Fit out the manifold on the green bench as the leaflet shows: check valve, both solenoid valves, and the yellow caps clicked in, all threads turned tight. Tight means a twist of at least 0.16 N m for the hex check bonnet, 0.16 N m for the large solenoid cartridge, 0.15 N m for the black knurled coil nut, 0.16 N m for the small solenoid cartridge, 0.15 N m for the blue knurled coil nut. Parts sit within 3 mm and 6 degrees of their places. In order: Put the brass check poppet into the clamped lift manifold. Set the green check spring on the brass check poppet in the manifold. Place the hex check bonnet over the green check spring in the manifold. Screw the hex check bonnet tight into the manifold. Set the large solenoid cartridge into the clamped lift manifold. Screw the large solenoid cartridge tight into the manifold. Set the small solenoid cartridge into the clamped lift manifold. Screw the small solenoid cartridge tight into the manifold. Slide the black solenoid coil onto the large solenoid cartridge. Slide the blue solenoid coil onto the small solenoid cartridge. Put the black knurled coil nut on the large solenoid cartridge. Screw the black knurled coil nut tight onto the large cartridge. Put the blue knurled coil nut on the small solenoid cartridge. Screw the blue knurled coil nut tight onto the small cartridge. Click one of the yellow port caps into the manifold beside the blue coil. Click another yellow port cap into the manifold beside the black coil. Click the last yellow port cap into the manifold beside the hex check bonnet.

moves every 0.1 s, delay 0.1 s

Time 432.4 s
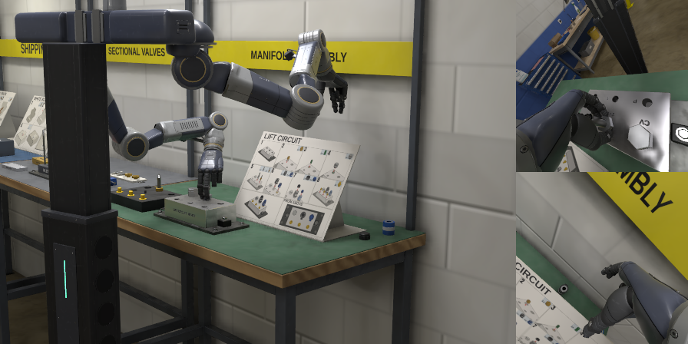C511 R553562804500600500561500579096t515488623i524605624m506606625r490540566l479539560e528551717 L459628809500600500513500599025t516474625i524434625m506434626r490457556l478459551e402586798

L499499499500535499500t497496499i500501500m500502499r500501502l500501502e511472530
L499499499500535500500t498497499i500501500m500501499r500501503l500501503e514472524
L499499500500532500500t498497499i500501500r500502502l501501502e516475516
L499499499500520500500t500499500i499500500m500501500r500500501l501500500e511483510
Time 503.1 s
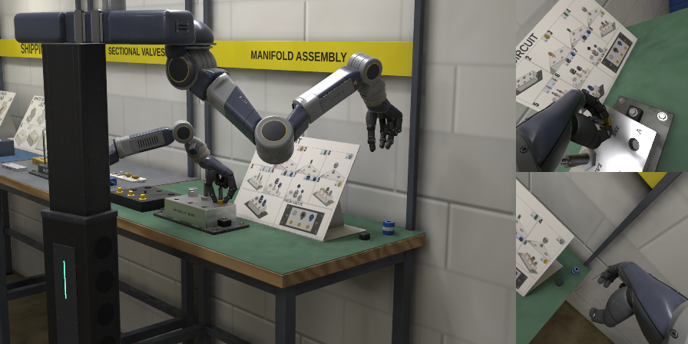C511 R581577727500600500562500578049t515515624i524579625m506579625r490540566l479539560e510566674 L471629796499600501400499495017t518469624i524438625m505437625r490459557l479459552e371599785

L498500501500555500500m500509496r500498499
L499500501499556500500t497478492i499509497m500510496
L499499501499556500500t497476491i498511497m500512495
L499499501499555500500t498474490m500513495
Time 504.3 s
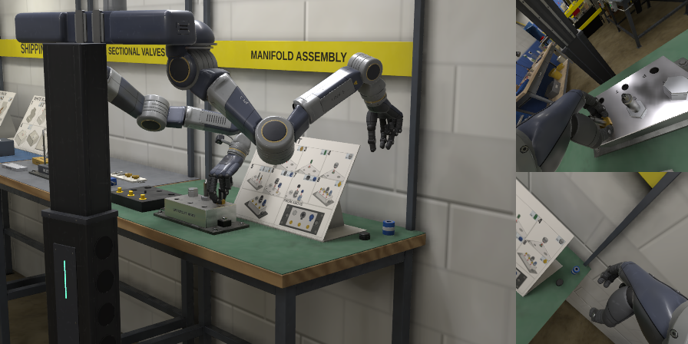C511 R581577727500600500562500578049t515515624i524579625m506579625r490540566l479539560e510566674 L471629796500600500571500571016t522468623i523437625m505438624r490457556l478459551e419564808

L498499500501514500500t488479492
L498499500501507500500
Lt486480492
hold
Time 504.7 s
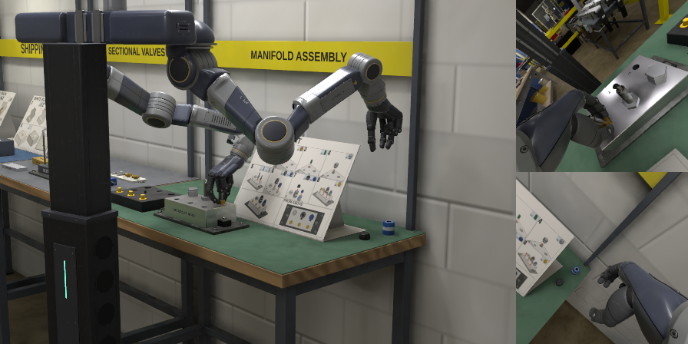C511 R581577727500600500562500578049t515515624i524579625m506579625r490540566l479539560e510566674 L471629796500600500585500553015t523467623i524437625m505437625r490457556l478459551e423561805

hold
Lt493487496i499507498m501506497
Lt497497499i500502499m500502499
Lt500501500i500499500m500499500
Lt499503500i500498500m500497500
Lt499504500i500497500m500496500
Lt498506500i500495500m500495500r500500501l500500501
Lt495506500i500496500m501495500r500502504l500500503
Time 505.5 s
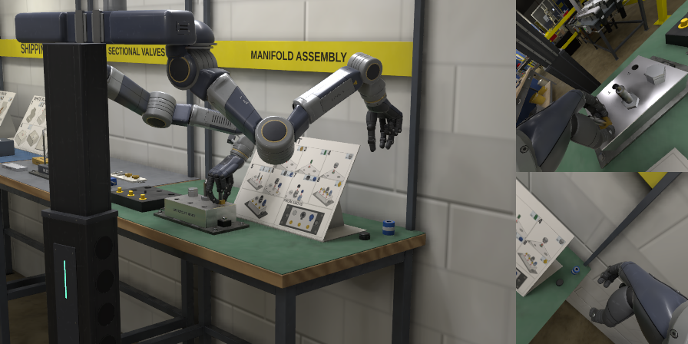C511 R581577727500600500562500578049t515515624i524579625m506579625r490540566l479539560e510566674 L471629796500600500585500552021t523470624i524434625m505434625r490457556l478459551e423561805

Lt494504501r500501503l500501503
L498497499t494502501m501499501r500502506l501502505
L498490499l500501503
L498479500r500500504l500500503
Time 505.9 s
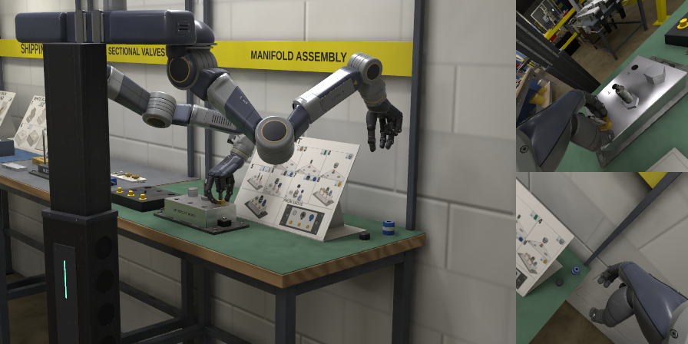C511 R581577727500600500562500578049t515515624i524579625m506579625r490540566l479539560e510566674 L471629796500600500586500552031t518476624i524430625m506429625r490459560l478460555e423561805

L498465500t499500500r500500502l500500502e499488512
L498454500500499500500r500500502e499478518
L495450502500497500500r500500502e497468524
L488450507500491499500t499506500i500494500m501494500r500500502l501500501e487464533
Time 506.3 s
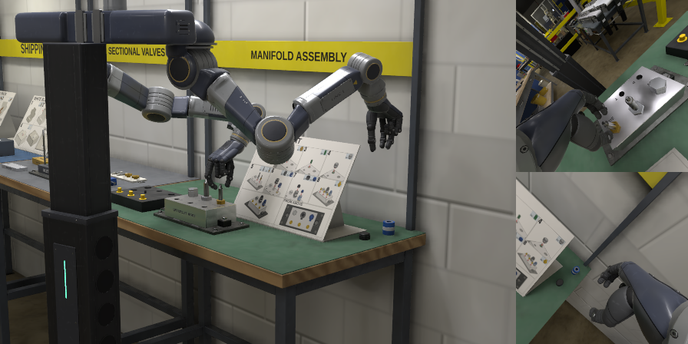C511 R581577727500600500562500578049t515515624i524579625m506579625r490540566l479539560e510566674 L471615796500600500585500552031t516476624i524430625m506430626r490459564l478460558e421556811

L473450518501479497500t499511500i500490500m501490500e464462548
L459450529501468496500e441457556
L450450534501462495500t500506500l500501501e422458551
L447454535500459494500e412472537
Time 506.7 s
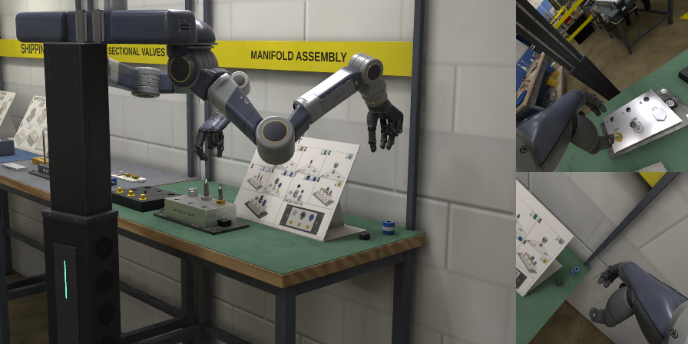C511 R581577727500600500562500578049t515515624i524579625m506579625r490540566l479539560e509566674 L461593804504600503567495574048t515485625i524422625m507421626r490459566l479460559e405539831

L447464535499459494500e409491521
L448476535499459493500e408501507
L449488534498459492500e409507494
L450496535498459492500e411514481
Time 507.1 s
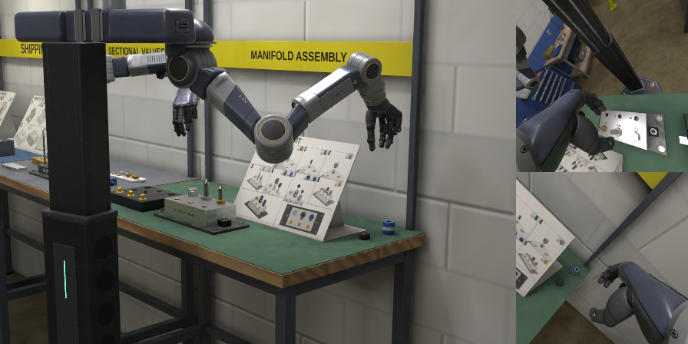C511 R580577727500600500562500578049t515515624i524579625m506579625r490540566l479539560e509566674 L439577819510599508511491599052t515487625i524420625m507420626r490459566l479461560e365532841

L449499535497460492500e419524469
L449500535497460491500e427526459
L450500535497461490500e437523453
L455500531497466491500e452518455
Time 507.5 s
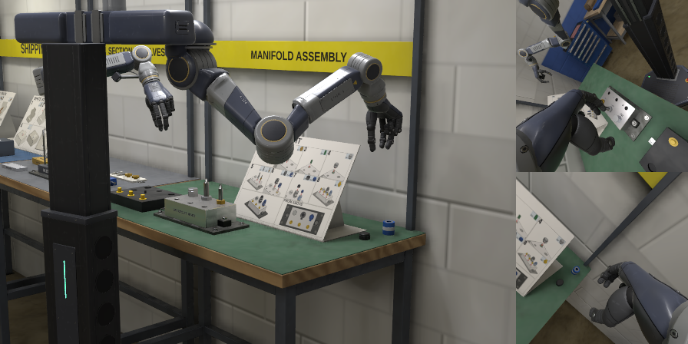C511 R581577727500600500562500578049t515515624i524579625m506579625r490540566l479539560e510566674 L417576835517598513451497587052t515487625i524420625m507420626r490459566l479461560e329541828

L468500521497476494500
L482500512498486497500
L493500505
L498500501500499500500
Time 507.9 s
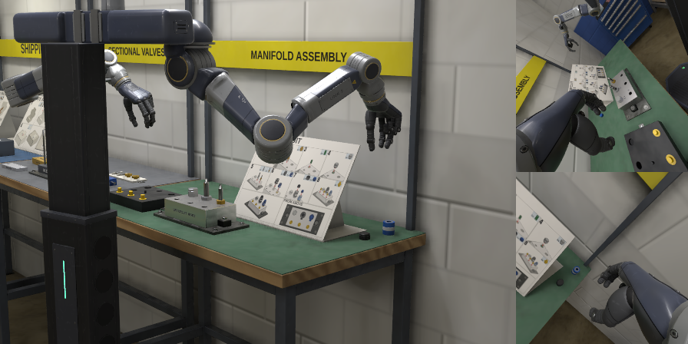C511 R580577727500600500562500578049t515515624i524579625m506579625r490540566l479539560e510566674 L403576845521596516422507562052t515487625i524420625m507420626r490459566l479461560e314548813

hold
hold
R498499499 L499500499
R498504499e501503499 L499505499e500504501
